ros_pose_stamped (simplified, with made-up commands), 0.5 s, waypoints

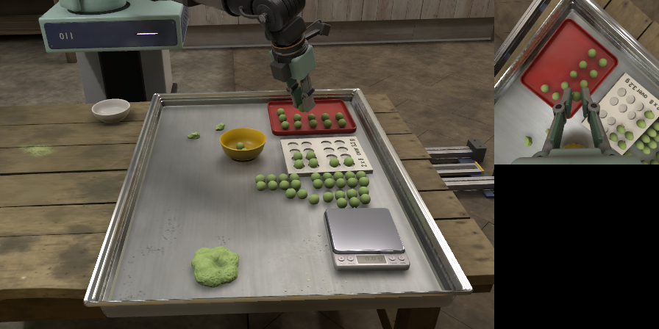R 458 491 68, -24 26 -93, 74 67 0, 16. Camera 1375 340 494, -85 3 -53, 4 100 -2
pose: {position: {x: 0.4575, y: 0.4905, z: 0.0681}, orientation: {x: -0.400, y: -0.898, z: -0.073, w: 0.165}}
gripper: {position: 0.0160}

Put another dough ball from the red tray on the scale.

pose: {position: {x: 0.6643, y: 0.5151, z: 0.0700}, orientation: {x: -0.467, y: -0.866, z: -0.086, w: 0.159}}
gripper: {position: 0.0151}
